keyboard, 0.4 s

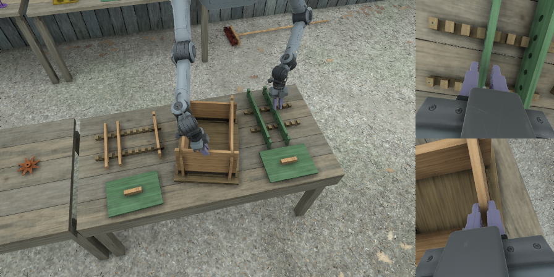R -7 1147 728, 35 94 -2, -5 0 -100, 14. L 410 1287 1125, 8 94 -33, -98 0 -22, 24. Base. Camera 1390, 0 82 57, 100 0 0

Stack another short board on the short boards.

R> f1 z10
